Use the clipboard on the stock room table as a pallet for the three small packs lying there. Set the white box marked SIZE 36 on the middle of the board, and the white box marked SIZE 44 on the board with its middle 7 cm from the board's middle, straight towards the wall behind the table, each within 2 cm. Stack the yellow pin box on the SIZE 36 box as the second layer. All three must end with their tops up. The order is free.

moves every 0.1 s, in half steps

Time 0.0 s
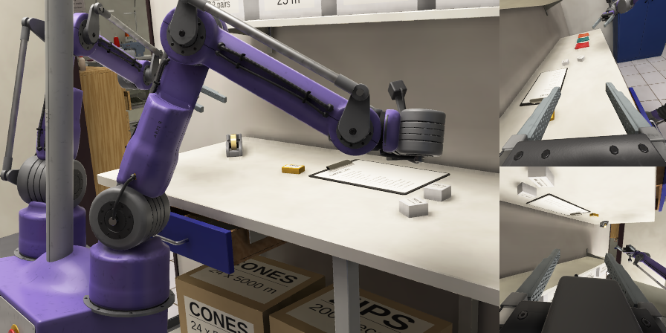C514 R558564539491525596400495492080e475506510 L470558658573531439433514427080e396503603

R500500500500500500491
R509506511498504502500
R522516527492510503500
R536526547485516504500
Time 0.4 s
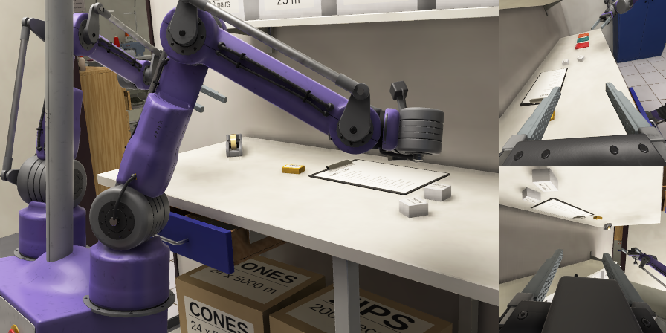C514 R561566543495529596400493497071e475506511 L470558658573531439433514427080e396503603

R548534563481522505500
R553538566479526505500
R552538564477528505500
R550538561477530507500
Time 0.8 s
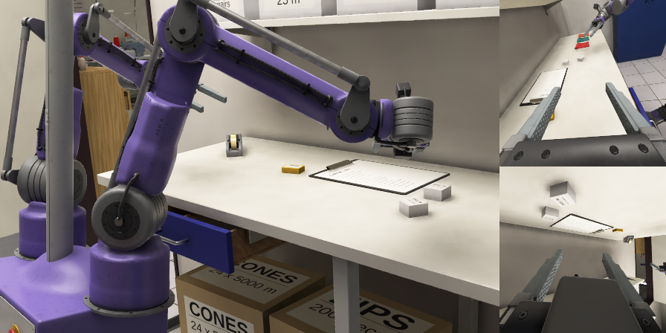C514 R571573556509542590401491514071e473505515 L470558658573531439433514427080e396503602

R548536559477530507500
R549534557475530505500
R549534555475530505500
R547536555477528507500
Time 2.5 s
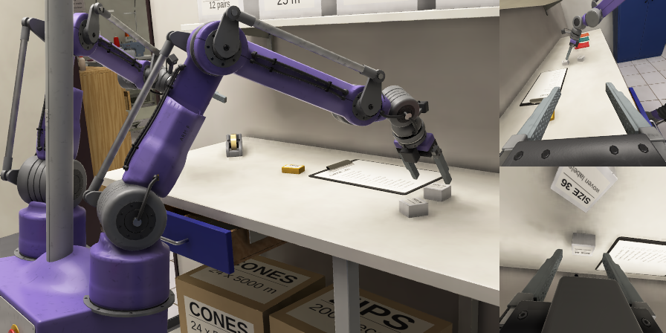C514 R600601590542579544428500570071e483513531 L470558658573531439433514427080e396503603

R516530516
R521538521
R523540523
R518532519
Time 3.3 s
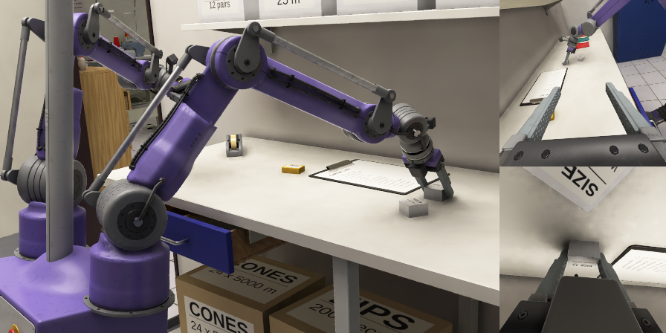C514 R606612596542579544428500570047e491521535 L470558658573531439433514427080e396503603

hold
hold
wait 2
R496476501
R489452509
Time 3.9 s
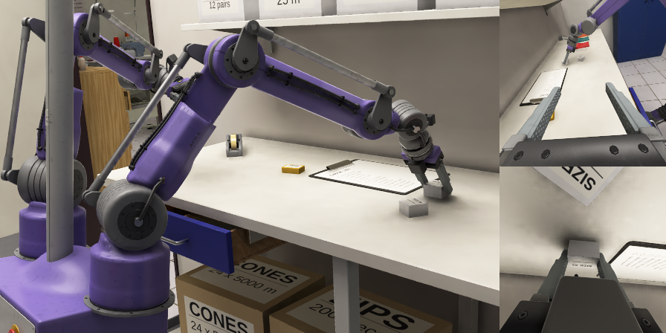C514 R605608596542579544428500570047e490520535 L471558658573531439433514427080e396503603

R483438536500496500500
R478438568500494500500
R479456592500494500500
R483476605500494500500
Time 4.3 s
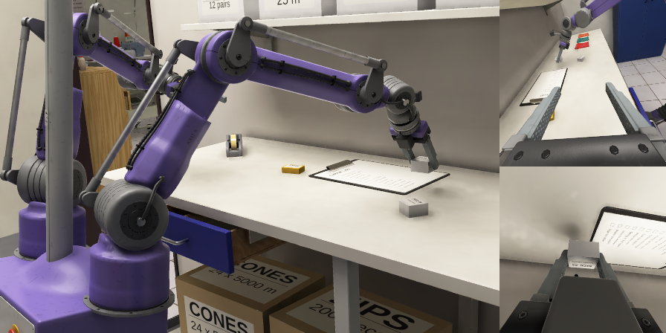C514 R601597612540580545425500567047e487518537 L470558658573531439433514427080e396503603

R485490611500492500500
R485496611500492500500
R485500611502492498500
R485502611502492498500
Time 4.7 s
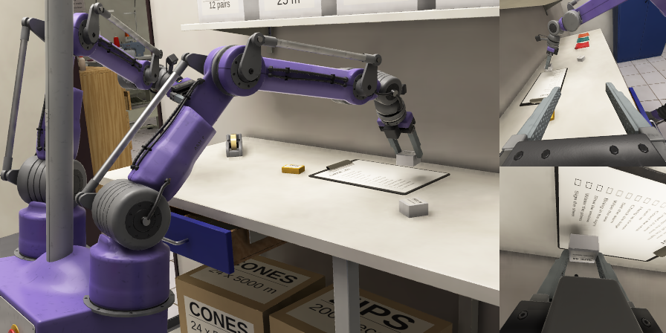C514 R597596636538580548422500562046e490525546 L470558658573531439433514427080e396503602

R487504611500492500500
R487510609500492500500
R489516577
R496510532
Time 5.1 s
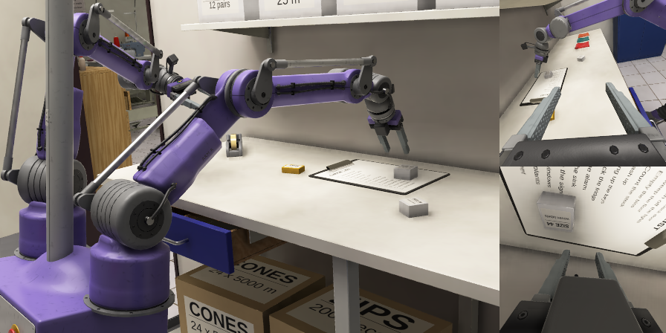C514 R595599656535580549419500559045e494538557 L471558658573531439433514427080e396503602

hold
hold
hold
R498502484500500500526
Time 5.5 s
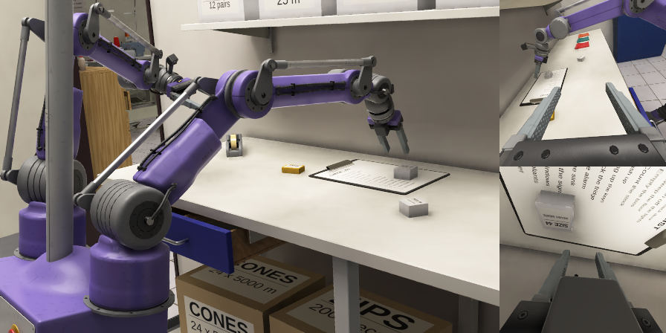C514 R595599655536580549419500559045e494539558 L470558658573531439433514427080e396503603

R495502463500502500500
R494502441500504500500
R492504426502506500500
R492504430
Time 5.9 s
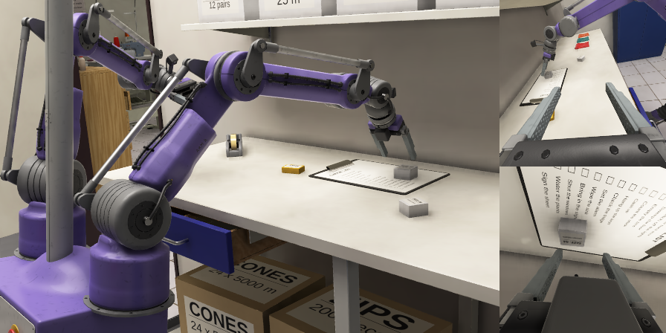C514 R593599642537579549421500561071e490528551 L470558658573531439433514427080e396503603

R492504440500504500500
R496504457
R498502473500502500500
R500500488
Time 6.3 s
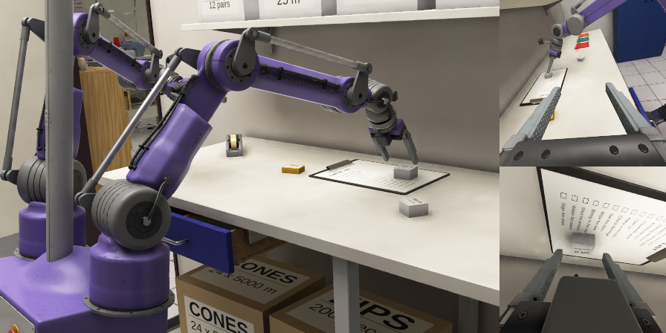C514 R593600634538579548422500563071e487523546 L470558658573531439433514427080e396503603

R499500496
hold
hold
R509516511
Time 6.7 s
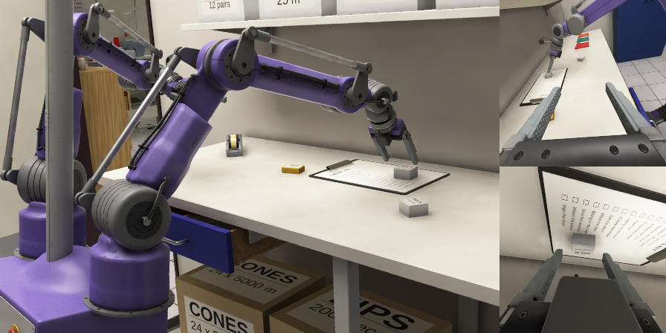C514 R593600633538579548422500563071e487522546 L470558658573531439433514427080e396503603

R517532521
R521540525
R519540525
R514530518
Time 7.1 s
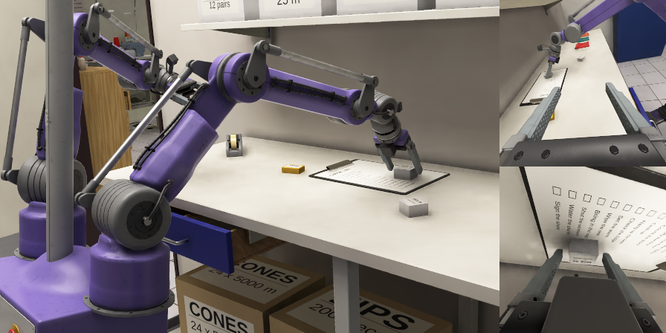C514 R597609639538579548422500563071e492529550 L470558658573531439433514427080e396503602

R509518511500500500474
R505510507
R504506503
R502502500
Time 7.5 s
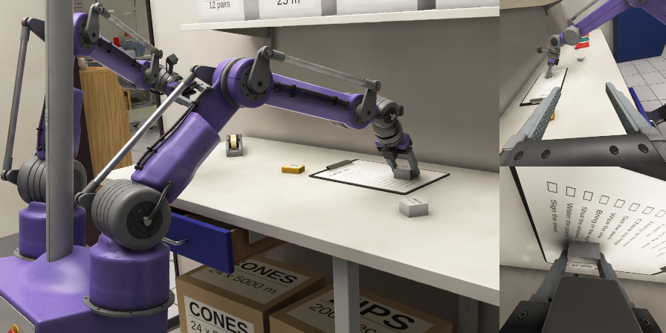C514 R598611640538579548422500563047e493532551 L470558658573531439433514427080e396503603

hold
hold
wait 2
R496478499
R492454501
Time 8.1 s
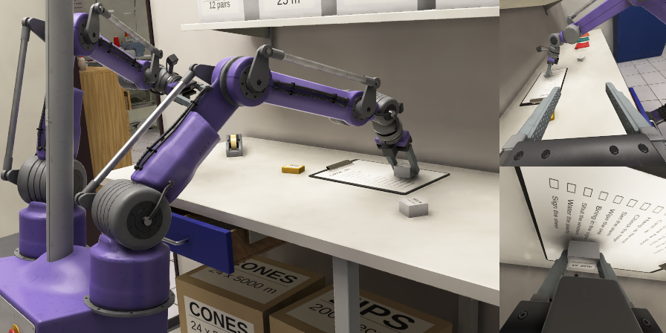C514 R598609640538579548422500563047e493531551 L471558658573531439433514427080e396503603

R487438520500498500500
R485434546500494500500
R488458575500492500500
R491490592500494498500
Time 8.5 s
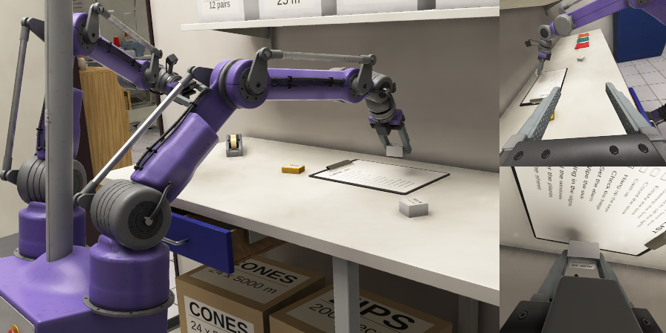C514 R595597652536579549419500559047e492533554 L470558658573531439433514427080e396503603

R494520584500494498500
R495538564500494500500
R497538536
R500530514502498500500
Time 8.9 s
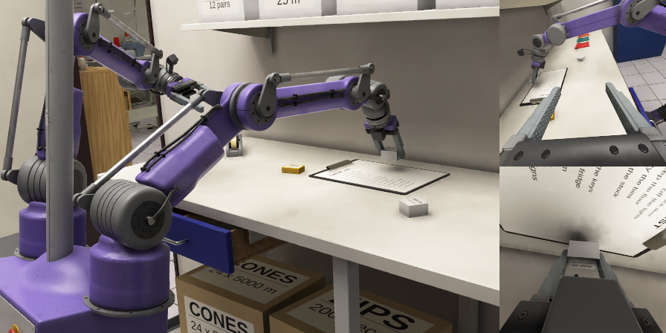C514 R594603663535579550418500557047e495546562 L471558658573531439433514427080e396503602

R500516502
hold
R500500500
R500500500
R500502500
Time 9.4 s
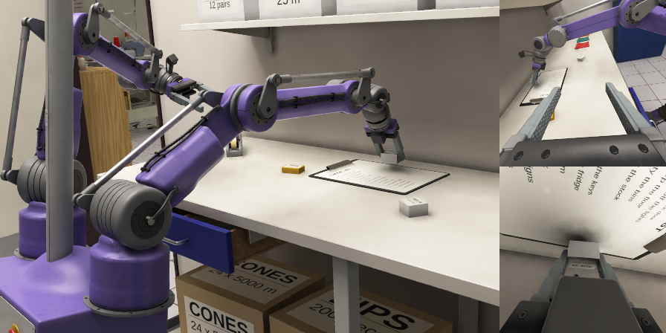C514 R594605664534579551417500556047e496546562 L470558658573531439433514427080e396503603

R500514500
R500524500
R500524500
R498518500
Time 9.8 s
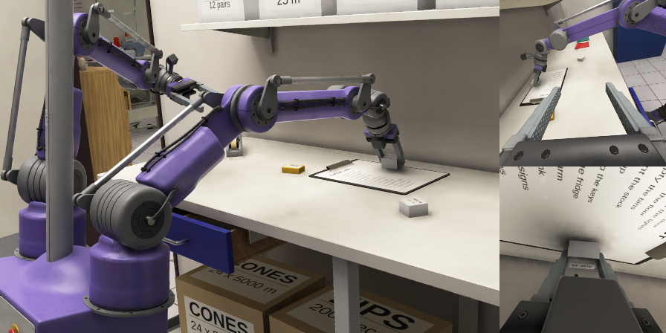C514 R594609664534579551417500556047e496547562 L470558658573531439433514427080e396503603

R498510500
R500504500500500500525
hold
hold
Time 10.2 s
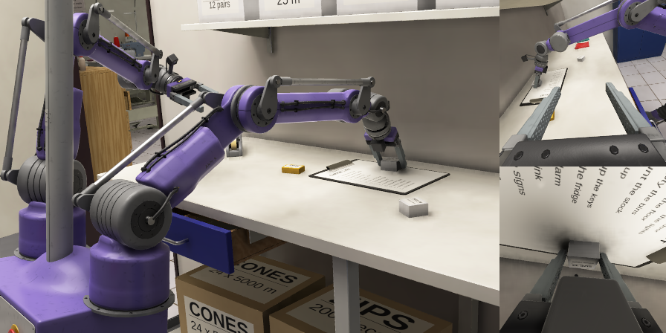C514 R594611664534579551417500556065e496547562 L470558658573531439433514427080e396503603

hold
hold
hold
R495478491
R491456481498498498500
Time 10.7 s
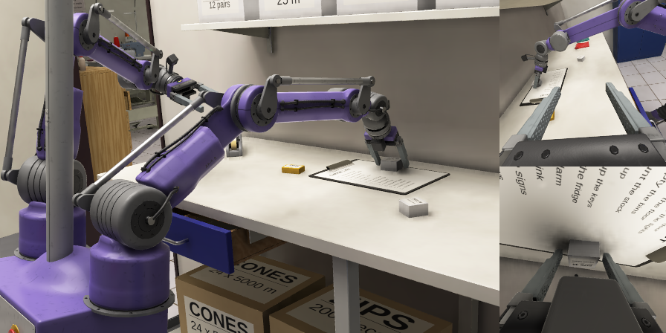C514 R593609663534579551417500556072e495546562 L471558658573531439433514427080e396503603

R486446468495490495500
R485448460489480492500
R488456454485472490500
R489466452483468490500
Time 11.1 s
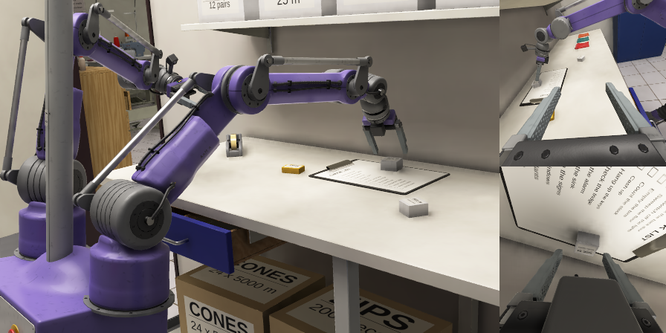C514 R591599656533580550412507547072e492535556 L470558658573531439433514427080e396503603

R489476452483468490500
R489482450484468488500
R489486450484470488500
R489490450481470489500
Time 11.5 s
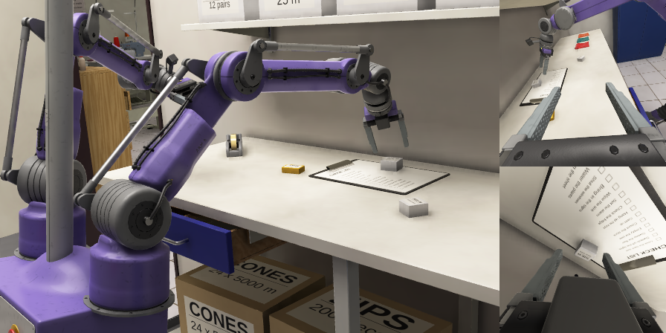C514 R588594645528584547405520523072e489528551 L470558658573531439433514427080e396503603

R491494450481468489500
R493496451483468490500
R492498453483468490500
R492500453484468488500
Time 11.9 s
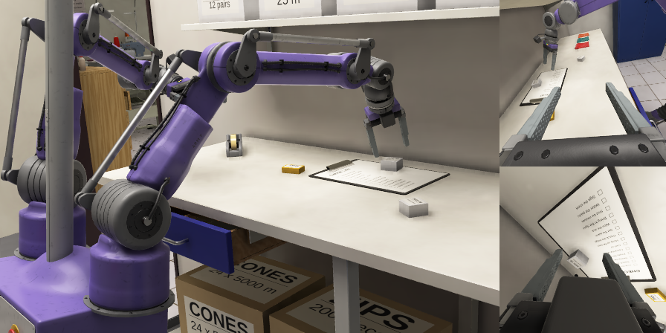C514 R586592633525588541405530493072e487523547 L470558658573531439433514427080e396503603

R492500453484470488500
R492500453481470489500
R492502454481468489500
R492502454483468490500
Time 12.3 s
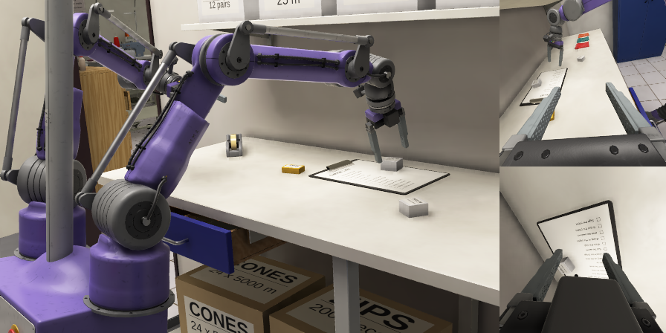C514 R585592624524590536412535469072e484519543 L470558658573531439433514427080e396503603

R494500453484470488500
R494498453482470487500
R492500454481468489500
R494500455483468490500
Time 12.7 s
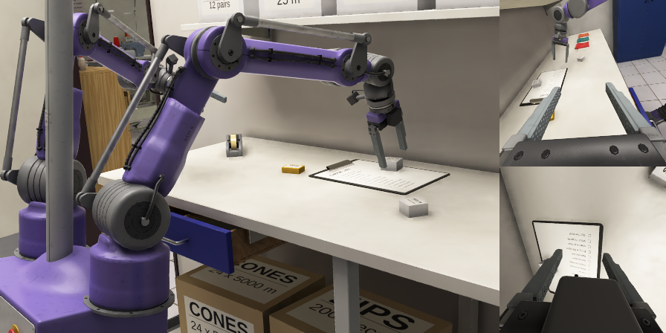C514 R583592613524592530425537445072e481515539 L470558658573531439433514427080e396503603

R494500453483468490500
R492500453484470488500
R492500454484470488500
R494500453481468489500
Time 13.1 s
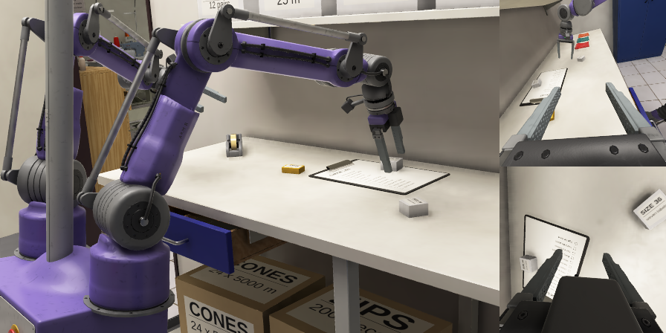C514 R581592602526594523447534422072e477511536 L470558658573531439433514427080e396503603

R497500451481468489500
R494500453484470488500
R494500453484470488500
R493500451483468490500
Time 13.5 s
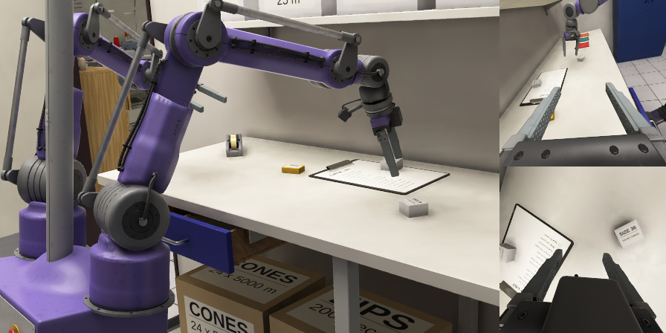C514 R580592591530594518471527408072e473508532 L470558658573531439433514427080e396503603

R495502449481468489500
R495504449482470487500
R495506447484470488500
R496508445483468490500
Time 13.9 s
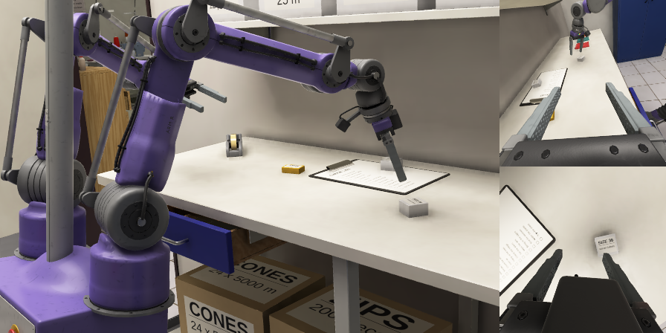C514 R579593581534593513493517402072e468505528 L470558658573531439433514427080e396503603

R497514447483468490500
R501522450484470488500
R503528464485476490500
R505526480489482494500
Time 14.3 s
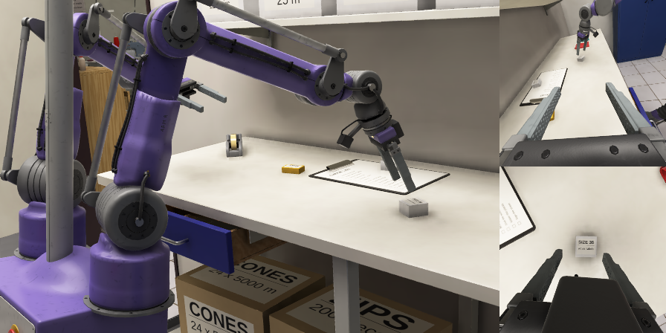C514 R579597570539591511517504402072e465504526 L470558658573531439433514427080e396503603

R505516493494490497500
R502506498
hold
hold
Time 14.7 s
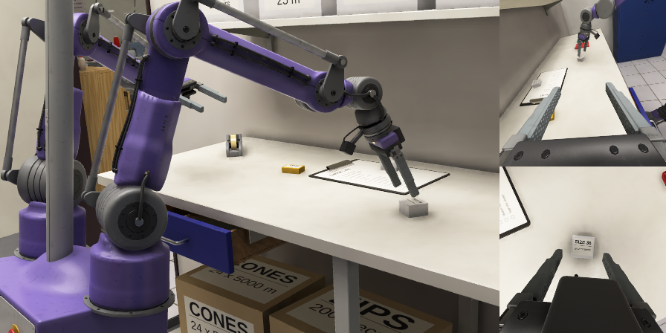C514 R580600568541591510524500403072e466504526 L470558658573531439433514427080e396503603

R508518503
R518538504
R522546505
R520544505
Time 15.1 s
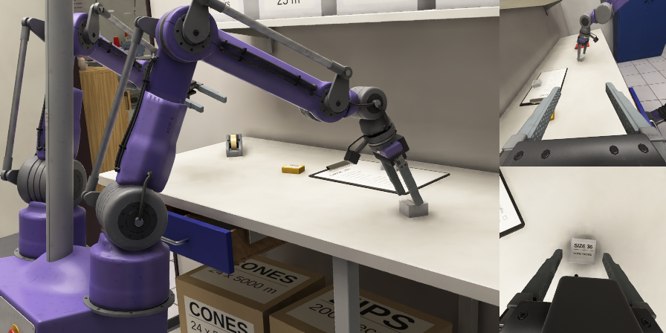C514 R583606569541591510523500403072e471506528 L470558658573531439433514427080e396503603

R516534504
R510522501500500500473
R506512501
R502504500
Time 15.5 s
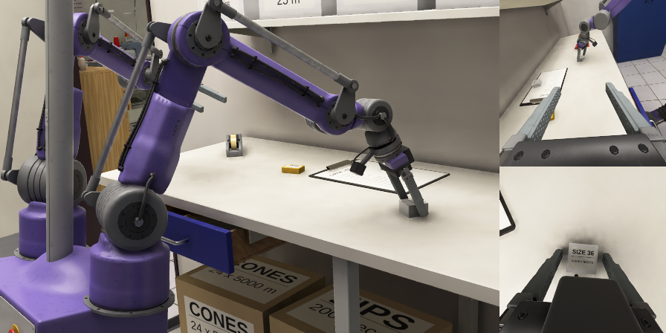C514 R585612570541591510523500403071e475508529 L470558658573531439433514427080e396503603

hold
R500500500
hold
hold
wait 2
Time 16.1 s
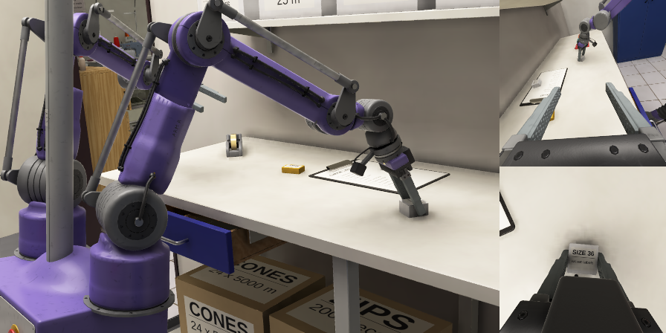C514 R585612570541591510523500403047e475509530 L470558658573531439433514427080e396503603

R494478503
R488454512500498500500
R484440540500488500500
R484438569500480500500
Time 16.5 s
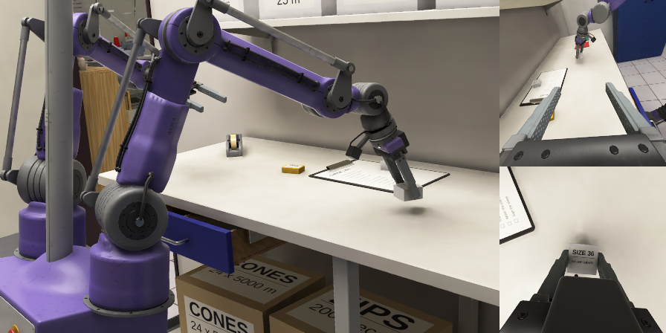C514 R583604574540591512527500404047e471506529 L470558658573531439433514427080e396503603

R489454591500476500500
R496474602500474500500
R499488609500472498500
R499496609500472498500
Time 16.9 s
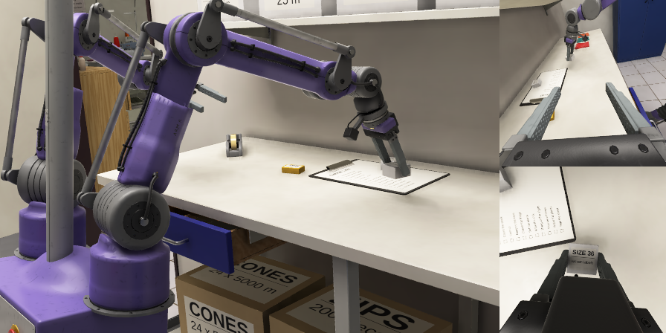C514 R581597599537591520548500412047e473509533 L470558658573531439433514427080e396503603

R499498609500470500500
R499500611502470500500
R499500611502470500500
R499500609500470500500
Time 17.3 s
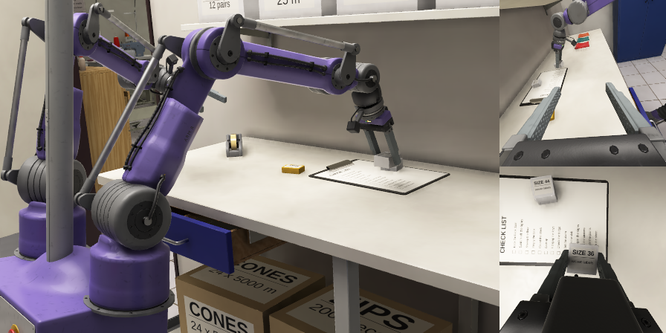C514 R581596623531591527567500425047e480516542 L470558658573531439433514427080e396503602

R499502609500472500500
R499506607502474498500
R499512597502478498500
R499518581502482500500
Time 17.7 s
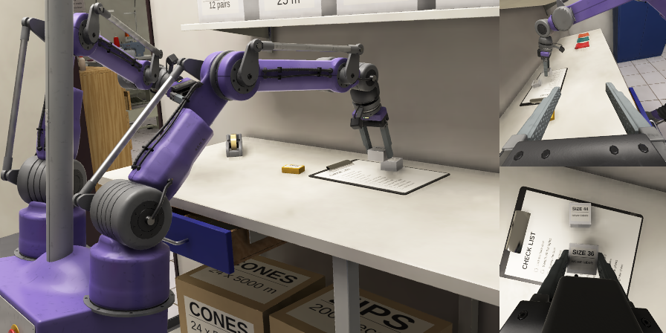C514 R581599645526591533579500439047e487528554 L470558658573531439433514427080e396503602

R498520554502486500500
R500520530500490500500
R500512512
hold
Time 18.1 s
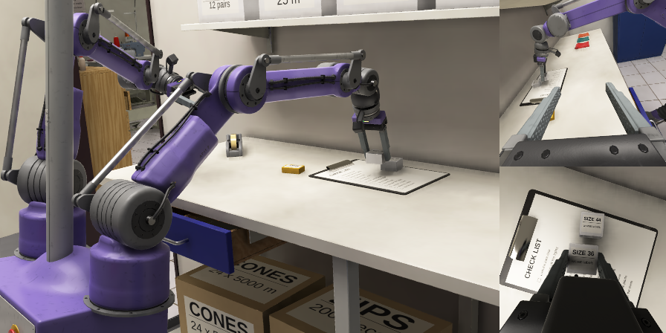C514 R581602651523591534583500444047e491536559 L470558658573531439433514427080e396503602

hold
hold
hold
R500516500
R500530500
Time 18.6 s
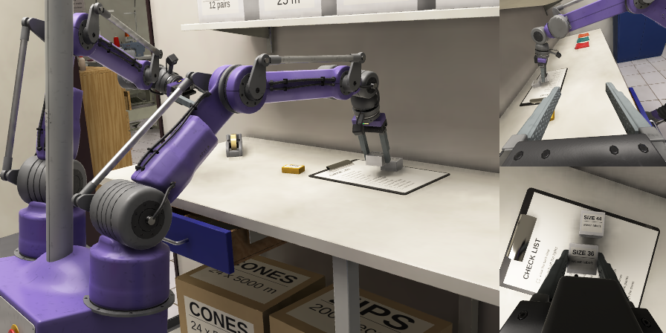C514 R581604651523591534583500444047e491536559 L470558658573531439433514427080e396503603

R500532500
R500530500
R500524500
R500516500
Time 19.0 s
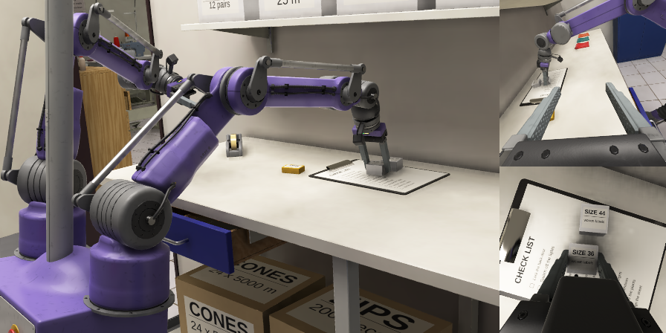C514 R581610651523591534583500444047e491537559 L470558658573531439433514427080e396503603

R500508500
R500504500500500500525
hold
hold
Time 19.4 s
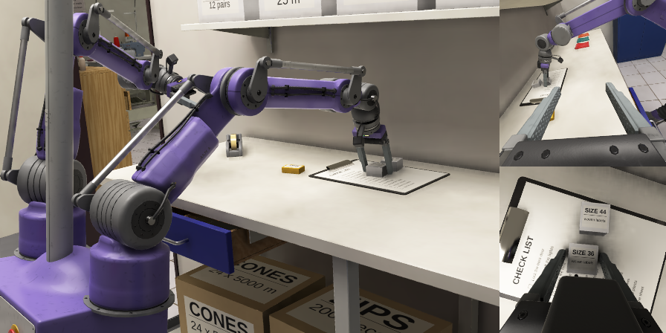C514 R581611651523591534583500444061e491537559 L470558658573531439433514427080e396503603

hold
hold
hold
R493478495
R483454492
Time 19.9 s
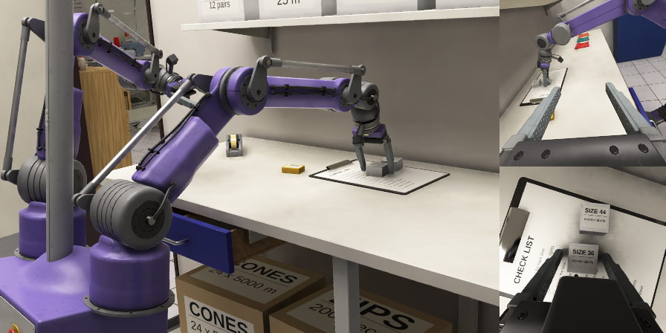C514 R580609651523591534583500444072e491536559 L471558658573531439433514427080e396503603

R462438495
R441430500502498498508
R422440511
R408460524502498500500
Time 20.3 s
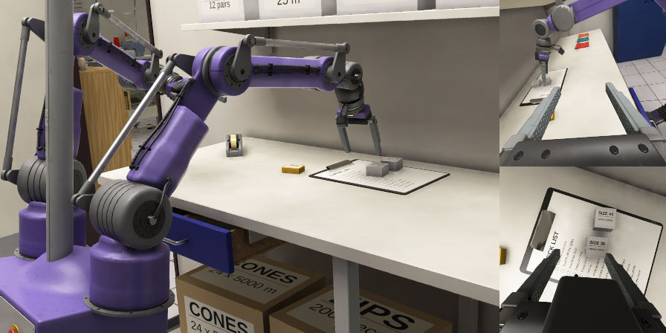C514 R568596651524590536583500444080e482524554 L470558658573531439433514427080e396503603

R403478531502496500500
R402490535
R402496537500498498500
R400500537502496498500
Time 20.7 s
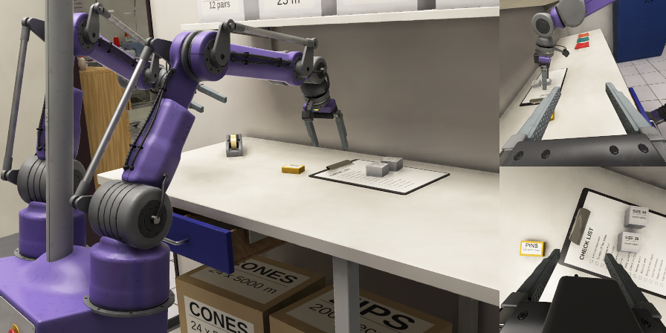C514 R547592659524590537584500446080e472517552 L470558658573531439433514427080e396503603

R402506539
R406512539502498500500
R418520537
R435528533500498500500
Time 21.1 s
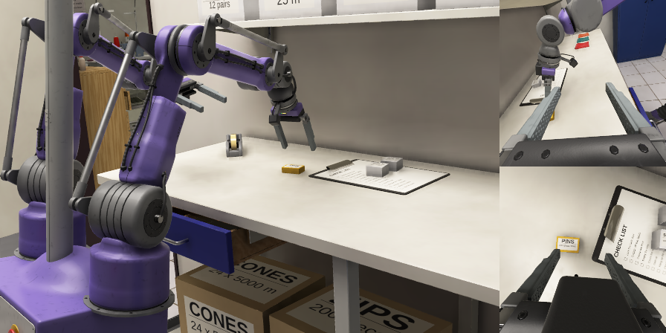C514 R526595667524589539585500447080e465514553 L470558658573531439433514427080e396503603

R460530525500498500500
R484526516
R495516507500498500500
hold
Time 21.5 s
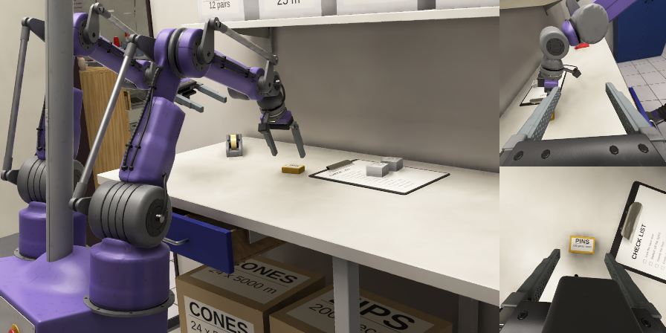C514 R521600671524589539586500448080e465516555 L470558658573531439433514427080e396503603

hold
hold
R505518509
R510536518
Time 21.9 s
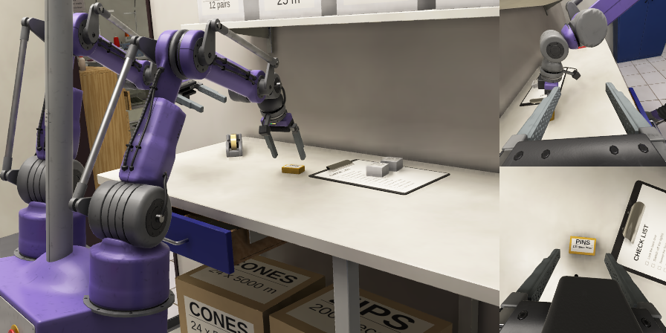C514 R521603672524589539586500449080e465516556 L470558658573531439433514427080e396503603

R513544522
R513544522
R510536516
R505522511500500500475
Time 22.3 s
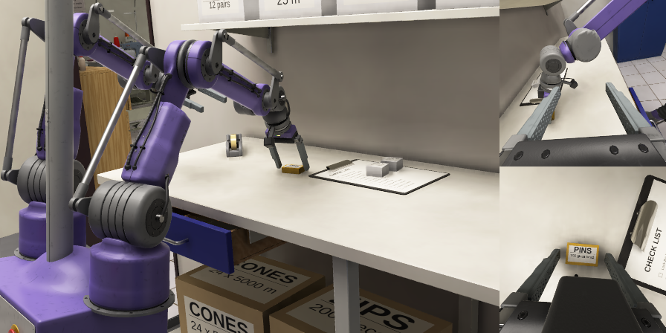C514 R524611676524589539586500449080e468522562 L470558658573531439433514427080e396503602

R503512506
hold
hold
hold
